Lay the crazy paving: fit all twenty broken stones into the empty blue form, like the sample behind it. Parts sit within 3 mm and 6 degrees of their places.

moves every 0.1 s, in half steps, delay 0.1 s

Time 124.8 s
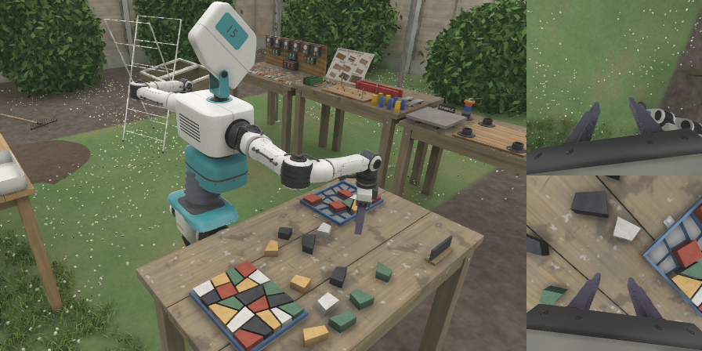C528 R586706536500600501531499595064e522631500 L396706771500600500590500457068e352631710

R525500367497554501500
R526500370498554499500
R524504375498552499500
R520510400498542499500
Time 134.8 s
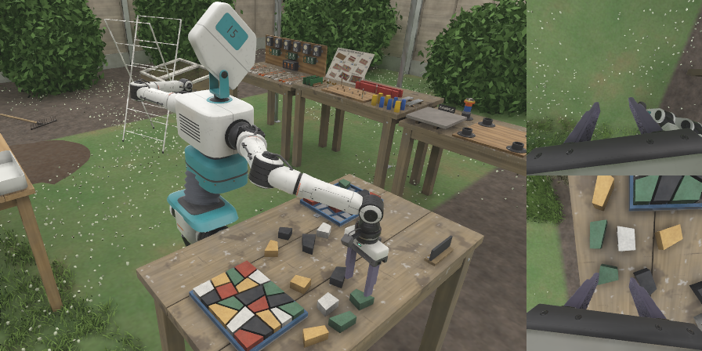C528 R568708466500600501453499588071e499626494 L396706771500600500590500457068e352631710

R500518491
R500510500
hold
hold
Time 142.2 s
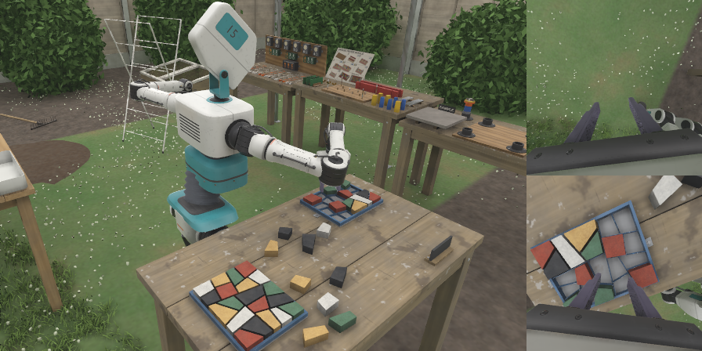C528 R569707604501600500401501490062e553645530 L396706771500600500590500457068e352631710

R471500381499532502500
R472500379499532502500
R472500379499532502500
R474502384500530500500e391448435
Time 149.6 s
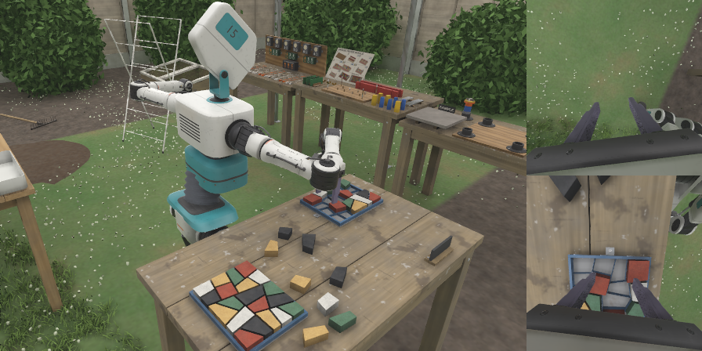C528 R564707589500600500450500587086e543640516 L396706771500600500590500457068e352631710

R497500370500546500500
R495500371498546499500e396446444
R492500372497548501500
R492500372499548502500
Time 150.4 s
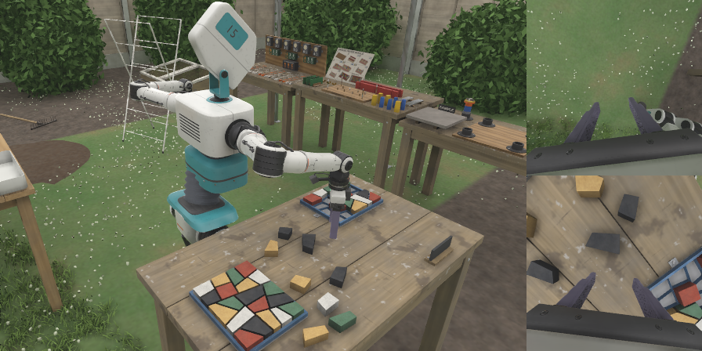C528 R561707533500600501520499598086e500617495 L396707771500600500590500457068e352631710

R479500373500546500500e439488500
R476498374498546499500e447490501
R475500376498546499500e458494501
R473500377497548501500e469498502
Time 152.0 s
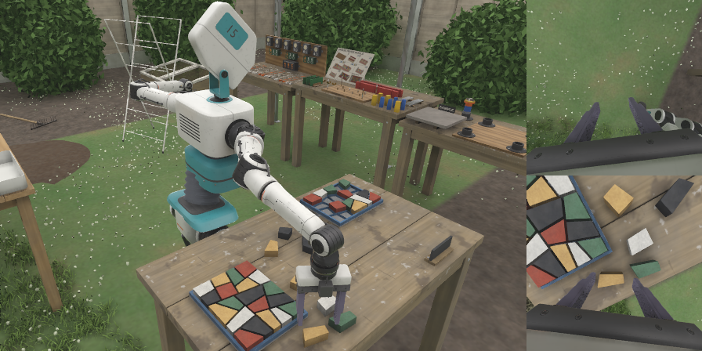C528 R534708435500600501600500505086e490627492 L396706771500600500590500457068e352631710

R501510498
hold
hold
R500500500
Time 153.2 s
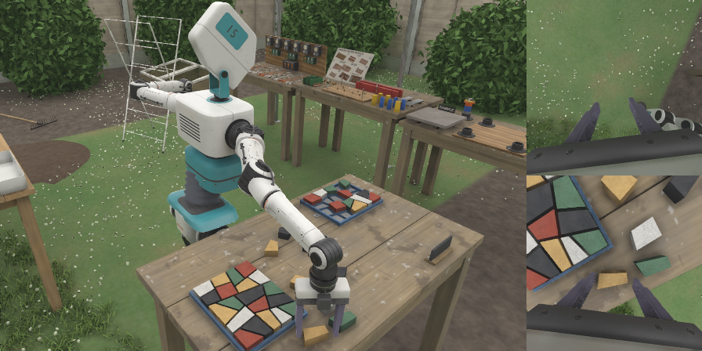C528 R534716431500600500600500502086e492632492 L396707771500600500590500457068e352631710

hold
R500500500500502500460
R500500500500502500460
R500500500500500500460
R500500500500500500460
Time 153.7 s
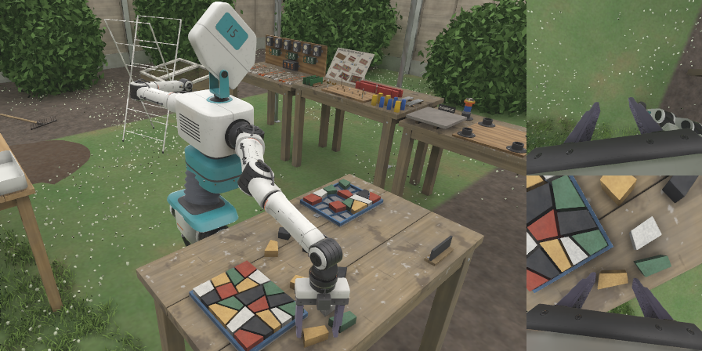C528 R533716431500600500600500501076e492632492 L396707771500600500590500457068e352631710

R500500500500500500490
R500500500500500500490
R500496500500500500490
R500476500
R500452504
R509438530500498500500
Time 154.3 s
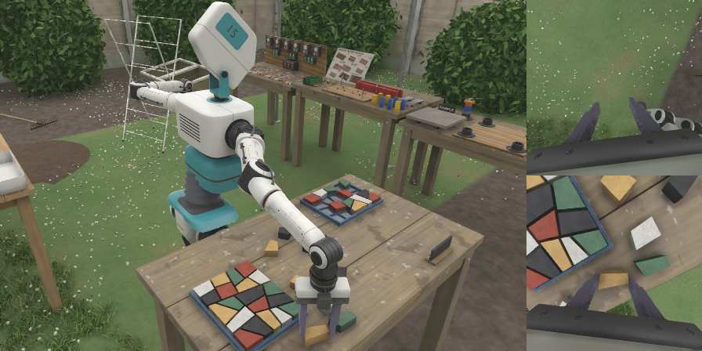C528 R534715431500600500600500501067e492631492 L396706771500600500590500457068e352631710

R522436560500496500500
R535456591500494500500e451444512
R542478614503494499500e460456511
R544494624503494499500e474464510
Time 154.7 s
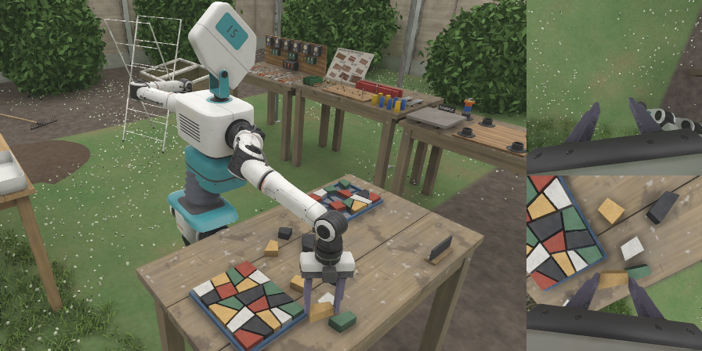C528 R538702443500600499600500504067e484619494 L396707771500600500590500457068e352631710

R545498627502494501500e487468510
R545500627502494501500
R545500627503494499500
R546502625503492499500
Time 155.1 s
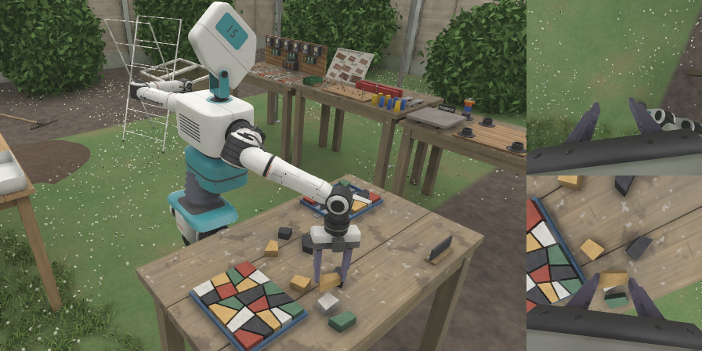C528 R548701470500600499600500508067e481611496 L396706771500600500591500457068e352631710

R546500625503492499500e530492502
R548500625502494501500e539500500
R546500625502494501500
R546500625502494501500
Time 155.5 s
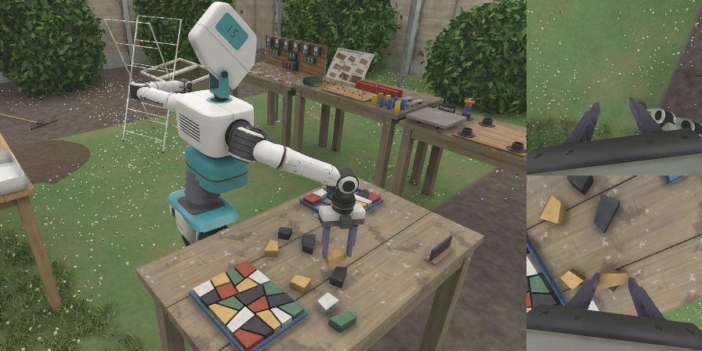C528 R558701497500600499599500514067e487608497 L396707771500600500590500457068e352631710

R546500625503494499500
R546500625503492499500e571524502
R544500624501492498500e580536506
R544500624500494500500e590542513
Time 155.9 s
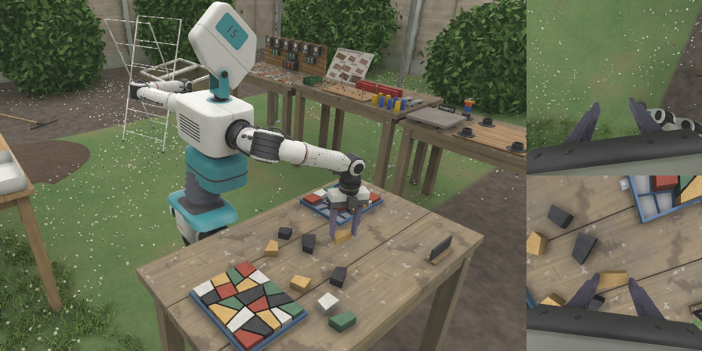C528 R568701524500600500598500519067e502610498 L396707771500600500590500457068e352631710

R544500624502494501500e598556521
R546498625503494499500e599572528
R547498623501494498500
R547500623501494498500
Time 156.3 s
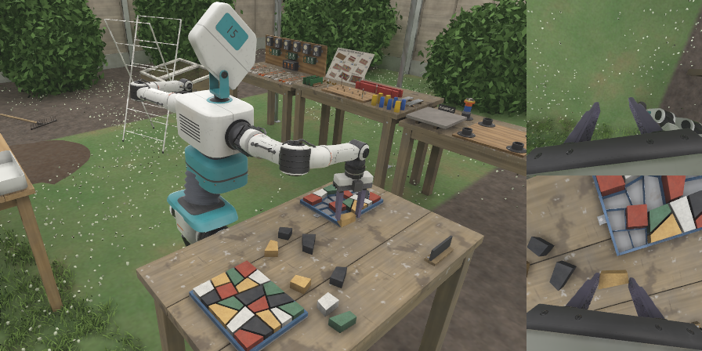C528 R577701551499600500597501524067e523622502 L396706771500600500590500457068e352631710

R546500625500492500500
R545500627501492498500
R545500627501494498500e582576607
R545500627501494498500e572552616
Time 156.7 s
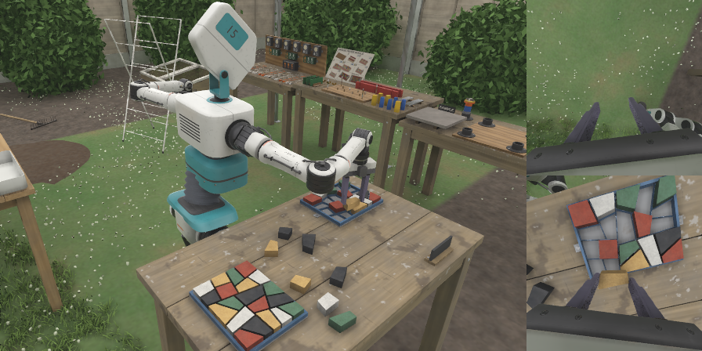C528 R588701578500600500596501528067e544645518 L396706771500600500590500457068e352631710

R545500627501492498500
R543502623503492499500
R541502616503494499500e538500608
R534508593501494498500e527488588
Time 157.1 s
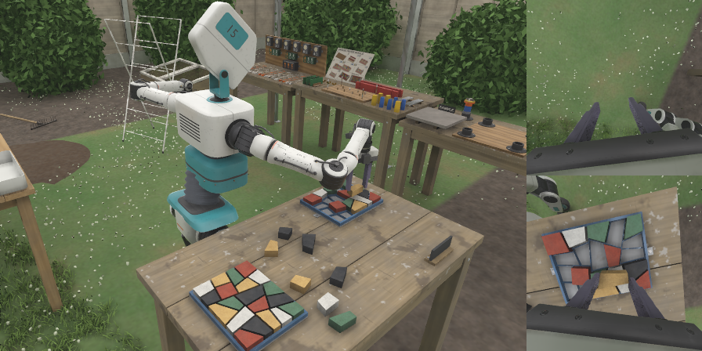C528 R597701605499600500594501533067e558654545 L396707771500600500590500457068e352631710

R526512566
R514518534
R504518511
hold
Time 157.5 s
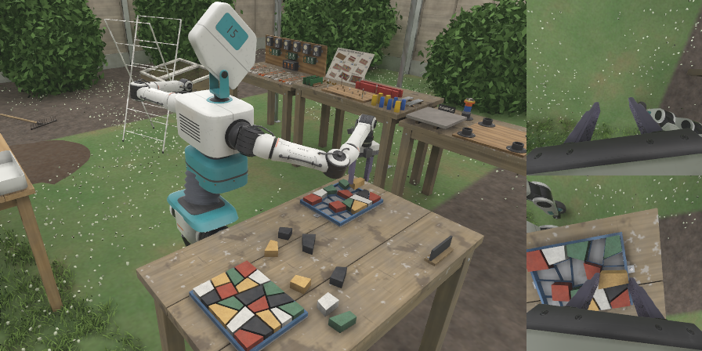C528 R603704620500600500594500535067e562652559 L396707771500600500590500457068e352631710

hold
hold
R500500500
hold
R499506497
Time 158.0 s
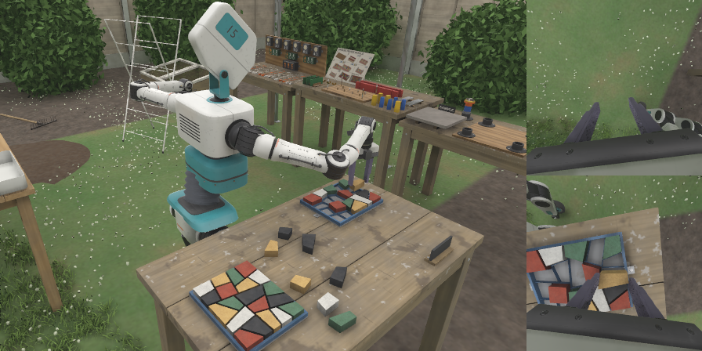C528 R603705620500600500594500535067e562653559 L396707771500600500590500457068e352631710

R498514495
R500526496
R499532497
R500526500
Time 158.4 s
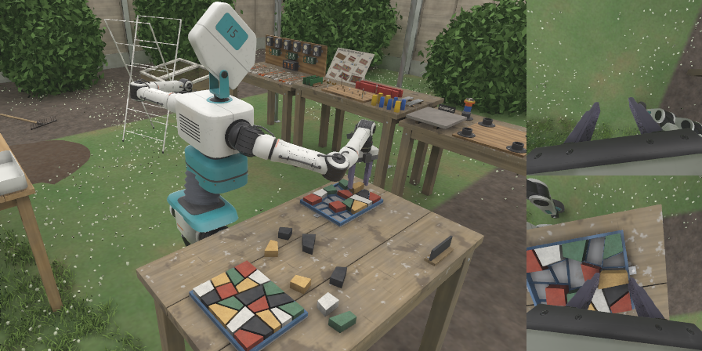C528 R603709619500600500594500535067e561654558 L396706771500600500590500457068e352631710

R500514500
R500506500
hold
hold
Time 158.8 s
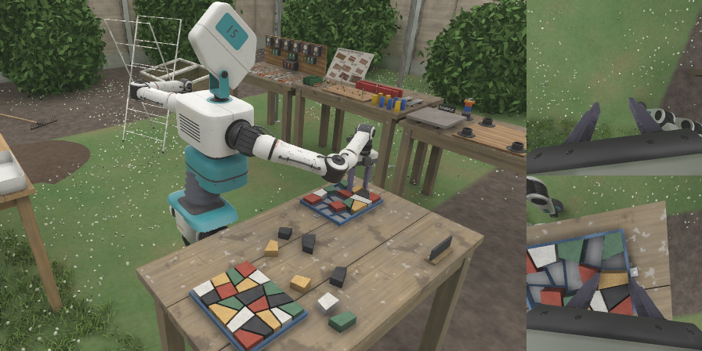C528 R603712619500600500594500535067e561656558 L396707771500600500590500457068e352631710

R500500500500500500510
hold
hold
hold
R500498500
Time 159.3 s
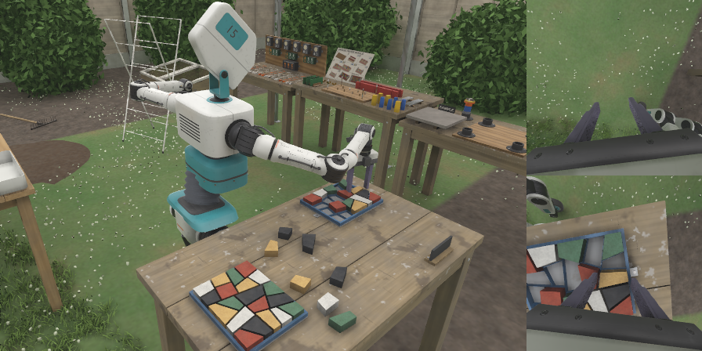C528 R603712619500600500594500535077e561656558 L396707771500600500590500457068e352631710

R498488499
R498478499
R500474500
R500474500
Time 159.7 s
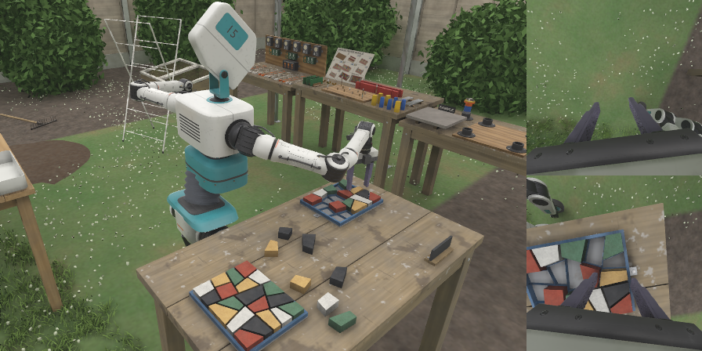C528 R603709619500600500594500535077e561655558 L396707771500600500590500457068e352631710

R500484500
hold
R501500498
hold
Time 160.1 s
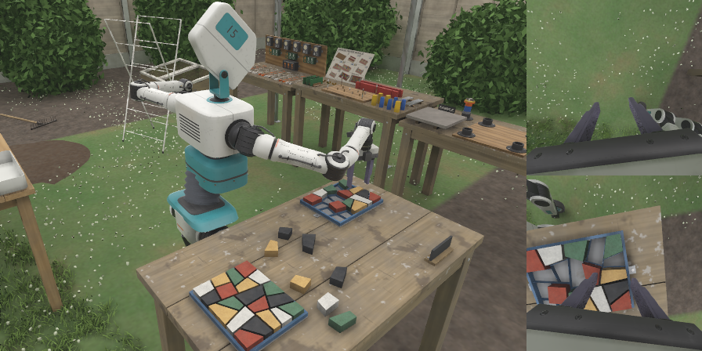C528 R603706619500600500594500535077e562654558 L396707771500600500590500457068e352631710

B499500499
B491500495
B478500488
B463501481
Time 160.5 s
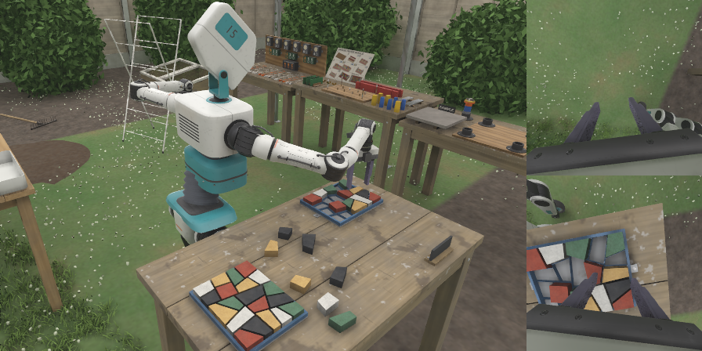C528 R601707617500600500594500534077e560653557 L396707770500600500590500456068e351631710

B451501475
L500500500 B445501471
B445501471
B451501474
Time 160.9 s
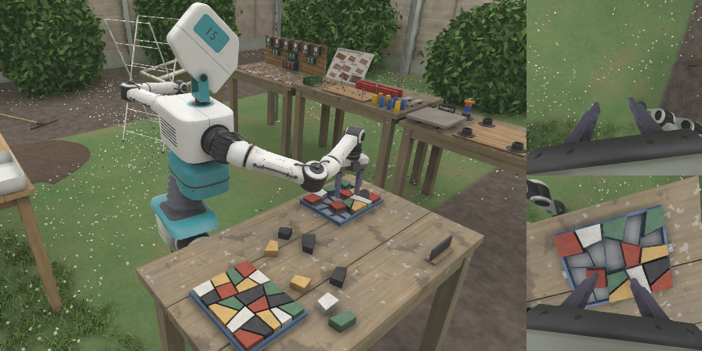C528 R583706592500600500596500527077e540653538 L391707761500600500586500450068e343631705

L500500500 B463501480
B477501488
L501502503 B492500493
L501502503 B501500486
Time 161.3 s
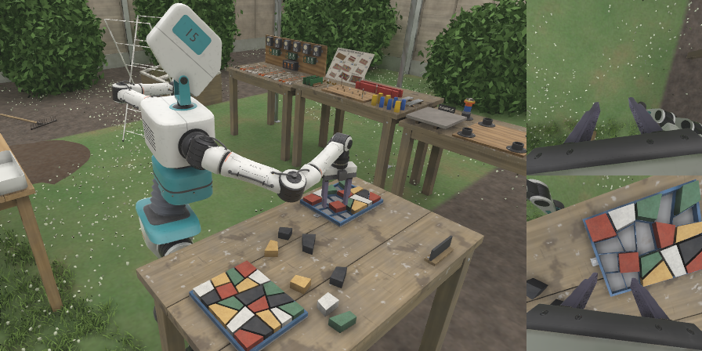C528 R569706576500600500598499522077e521654522 L386706755500600500584500445068e334631702

B503500470
L504500500 B501500456
R500500496 B499500453
R499500497 B499500462
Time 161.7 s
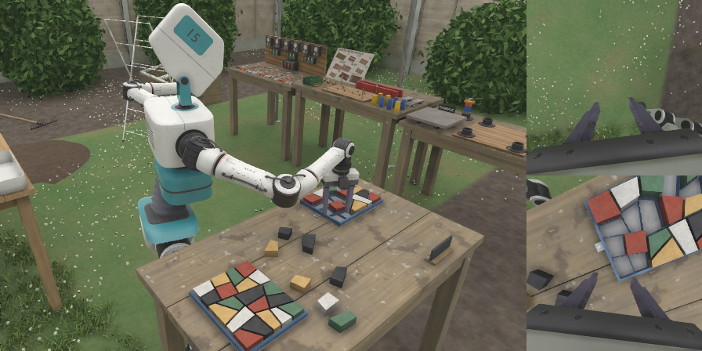C528 R568706561500600500599500512077e515654514 L404707757500600500578500437068e344631708

B499500481
L497500501
R500500504 L496500500
hold
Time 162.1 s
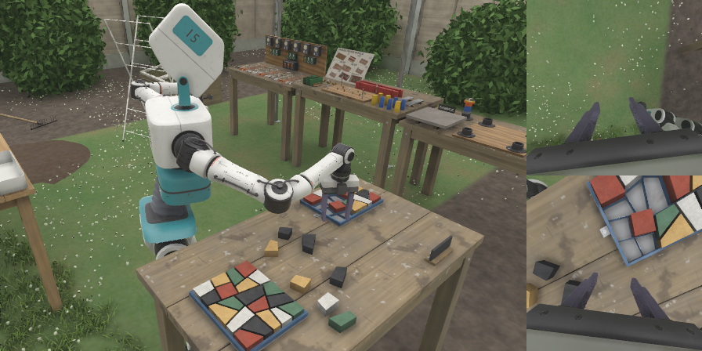C528 R566706553500600500600500507077e509654506 L411707757500600500575500433068e352631712

hold
hold
hold
R489500480500506500491
R475500452500512500500
